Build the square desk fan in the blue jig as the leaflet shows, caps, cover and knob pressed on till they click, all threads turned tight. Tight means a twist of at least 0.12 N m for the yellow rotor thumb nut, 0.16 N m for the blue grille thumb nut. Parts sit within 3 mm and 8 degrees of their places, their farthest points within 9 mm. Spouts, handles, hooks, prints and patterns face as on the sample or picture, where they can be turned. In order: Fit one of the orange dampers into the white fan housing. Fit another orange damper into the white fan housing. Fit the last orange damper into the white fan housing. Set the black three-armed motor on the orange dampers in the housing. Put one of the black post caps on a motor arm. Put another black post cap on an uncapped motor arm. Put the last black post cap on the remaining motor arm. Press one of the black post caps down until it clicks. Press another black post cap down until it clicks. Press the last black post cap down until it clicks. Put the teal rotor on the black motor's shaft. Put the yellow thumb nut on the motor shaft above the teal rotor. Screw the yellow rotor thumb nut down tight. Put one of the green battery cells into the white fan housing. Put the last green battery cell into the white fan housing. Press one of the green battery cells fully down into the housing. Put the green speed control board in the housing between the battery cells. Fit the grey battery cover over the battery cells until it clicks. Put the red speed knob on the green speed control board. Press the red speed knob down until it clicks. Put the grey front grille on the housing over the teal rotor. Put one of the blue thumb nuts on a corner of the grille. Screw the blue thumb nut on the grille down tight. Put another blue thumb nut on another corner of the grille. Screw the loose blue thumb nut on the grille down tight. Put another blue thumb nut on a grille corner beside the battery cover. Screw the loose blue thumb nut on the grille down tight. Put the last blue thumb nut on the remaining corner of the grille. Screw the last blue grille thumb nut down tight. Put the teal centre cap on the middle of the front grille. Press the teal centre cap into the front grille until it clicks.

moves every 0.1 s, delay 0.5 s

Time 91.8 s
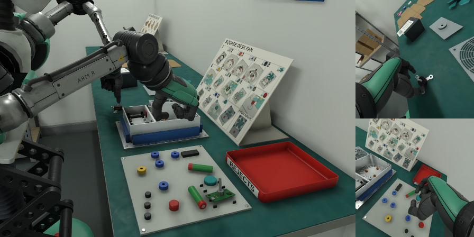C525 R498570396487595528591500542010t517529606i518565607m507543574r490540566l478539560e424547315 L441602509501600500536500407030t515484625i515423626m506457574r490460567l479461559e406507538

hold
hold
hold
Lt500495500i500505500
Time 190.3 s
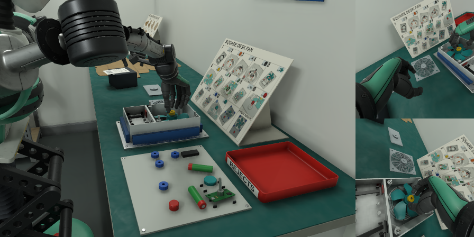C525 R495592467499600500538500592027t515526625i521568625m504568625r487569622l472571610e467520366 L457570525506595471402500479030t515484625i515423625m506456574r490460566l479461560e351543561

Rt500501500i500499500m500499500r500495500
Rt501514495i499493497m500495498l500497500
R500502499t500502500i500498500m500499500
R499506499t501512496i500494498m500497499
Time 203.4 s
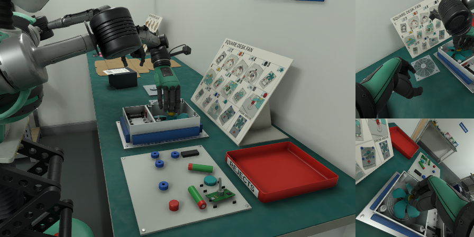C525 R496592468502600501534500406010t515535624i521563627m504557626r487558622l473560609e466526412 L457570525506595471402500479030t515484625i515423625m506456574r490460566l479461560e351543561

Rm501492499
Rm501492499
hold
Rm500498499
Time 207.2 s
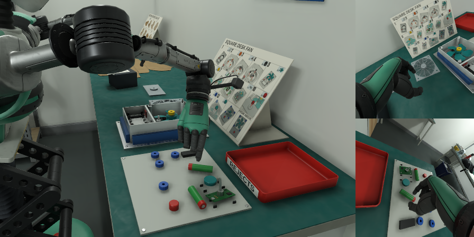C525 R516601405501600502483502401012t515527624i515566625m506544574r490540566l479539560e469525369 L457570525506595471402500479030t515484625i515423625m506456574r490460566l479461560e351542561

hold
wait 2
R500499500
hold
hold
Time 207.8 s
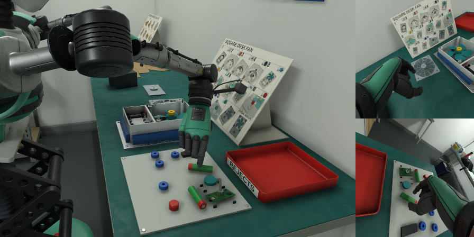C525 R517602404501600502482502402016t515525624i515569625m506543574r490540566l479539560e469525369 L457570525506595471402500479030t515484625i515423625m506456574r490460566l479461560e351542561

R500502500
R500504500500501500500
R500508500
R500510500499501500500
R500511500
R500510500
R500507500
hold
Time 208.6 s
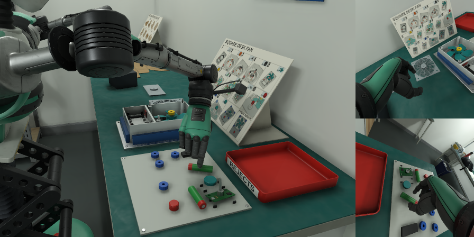C525 R517603404501600502482502402016t515525624i515569625m506543574r490540566l479539560e469525369 L457570525506595471402500479030t515484625i515423625m506456574r490460566l479461560e351542561

R500501500
hold
hold
hold
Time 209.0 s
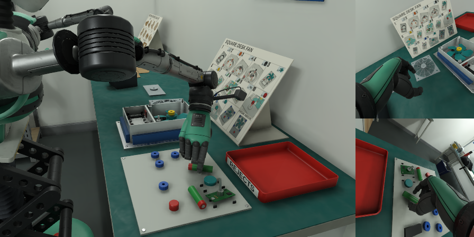C525 R517607404501600501481501402016t515525624i515569625m506543574r490540566l479539560e470528370 L457571525506595471402500479030t515484625i515423625m506456574r490460566l479461560e351542561

Rt500505500i500495500
hold
Ri500495500
Rt500504500i500495500
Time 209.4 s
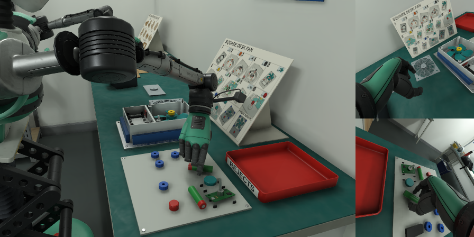C525 R517608404501600501481501402016t515525624i515569625m506543574r490540566l479539560e470528370 L457570525506595471402500479030t515484625i515423625m506456574r490460566l479461560e351542561

Rt500504500i500495500
Ri500494500
Rt500501499i500497499
Rt501507498i502492497m500500498r500500498l500500498
Rt501513496i502488495m500500497r500500497l501500497
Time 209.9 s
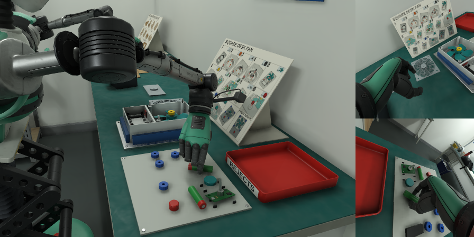C525 R517608404501600501481501402009t515530624i515564626m506543574r490540566l479539560e470528370 L457570525506595471402500479030t515484625i515423625m506456574r490460566l479461560e351542561

Rt501515495i502487495m500500497r500500497
R500498500i502488496m500500497r500500497l501501497
R500496500t502514496m500500497r500500497
R498493501m500500497r500500497l500500498
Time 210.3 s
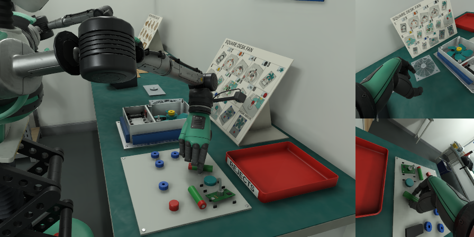C525 R517608404501600501481501402006t515531624i516560625m506543574r490540566l478539560e470528370 L457570525506595471402500479030t515484625i515423625m506456574r490460566l479461560e351542561

R495489504499499500500m500500497r500500497l500500498
R489483510497496501500e498489505
R481479520495493502500m500500497r500501497l500501498e498484513
R471477530493490503500
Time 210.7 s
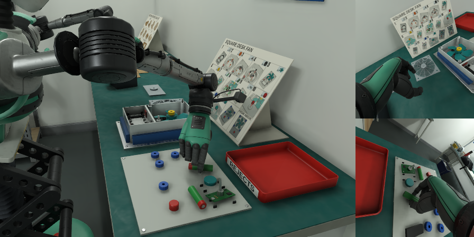C525 R517607404501600501481501402004t515532624i516560625m506543570r490540562l479540556e470528370 L457570525506595471402500479030t515484625i515423625m506456574r490460566l479461560e351542561

R463478539490487504500m500500497l500501498
R457478544488485505500r499501498e497484540
R455478547488484505500e490474553
R453479547488484504500m500501498r500501499l500501499e483471557
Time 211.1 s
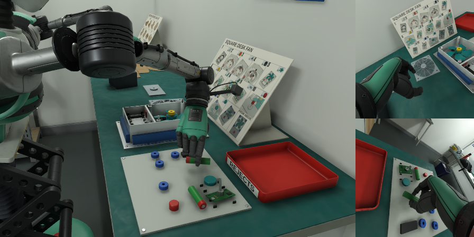C525 R514603407500600498484498401004t515532624i516560625m507544567r490540559l479540554e470526371 L457570525506595471402500479030t515484625i515423625m506456574r490460566l479461560e351542561

R453480547487484503500e482481556
R455488544488485502500e483493553
R460496540489487501500e482498549
R468505531492490501500r499501499e484504543
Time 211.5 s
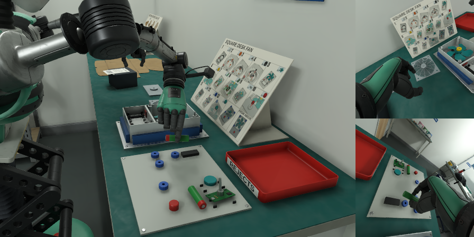C525 R498594422496599484503484401004t515532624i516560625m507544564r490541557l478541552e469519382 L457571525506595471402500479030t515484625i515423625m506456574r490460566l479461560e351543561

R477511522494493501500
R487514512497495501500
R495511505
R499507501
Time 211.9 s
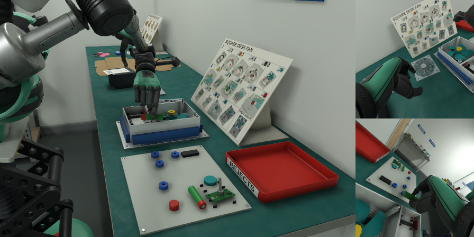C525 R480587440499594466525467409005t515532624i516560625m507545562r490542556l478542551e462511405 L457570525506595471402500479030t515484625i515423625m506456574r490460566l479461560e351543561

hold
hold
hold
hold
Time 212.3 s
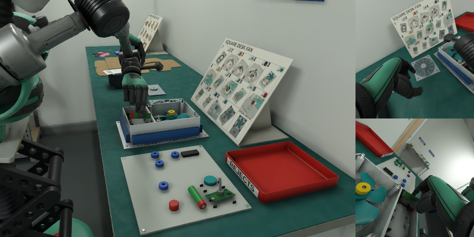C525 R472591447502591458534460415005t515532624i516560625m507545562r490543556l478542551e458514418 L457571525506595471402500479030t515484625i515423625m506456574r490460566l479461560e351543561

hold
R500501499499503499500t503514496
R500502498499505499500
R500504499499505499500
R501504499
R501504500500501499500
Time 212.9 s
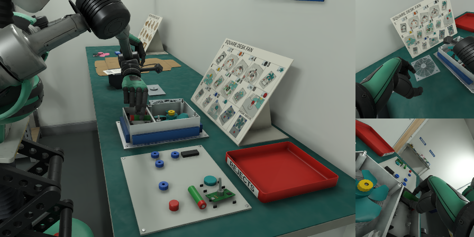C525 R472593448502591459534461415005t515532624i516560625m507545562r490543556l478542551e458515419 L457570525506595471402500479030t515484625i515423625m506456574r490460566l479461560e351543561

R502503500501501497500
R501504500503501494500e503504499
R500504499503500491500e504504497
R499504499503500492500e500498498
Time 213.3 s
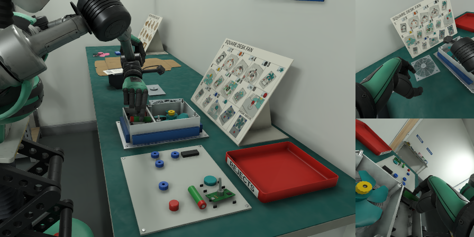C525 R472594447501591458529459413005t516532624i516560625m507545562r490543556l478542551e458516420 L457571525506595471402500479030t515484625i515423625m506456574r490460566l479461560e351543561

R499503500502500494500e494493504
R499503500501500497500
R500502500
hold
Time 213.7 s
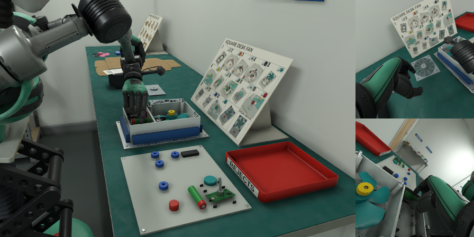C525 R473596447507591460525459412005t516533624i516560625m507545562r490543556l478542551e459518419 L457570525506595471402500479030t515484625i515423625m506456574r490460566l479461560e351542561

hold
Rt501506498i500493498
Rt500501500i500500501
Rt500499500i500501500
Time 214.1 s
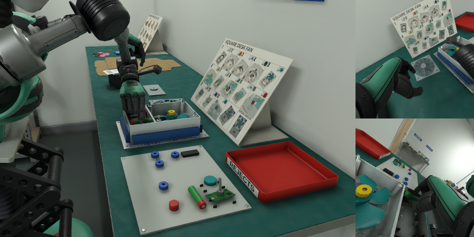C525 R473596447513591462522460411004t516533624i516561625m507545562r490543556l478542551e457516420 L457571525506595471402500479030t515484625i515423625m506456574r490460566l479461560e351543561

Rt500498500i500501500
Rt500498500i500501499
Rt500497500i500502500
Ri500502500
Ri500502500m500499503r500499502l500499501
Rm500499507r500498506l501498505
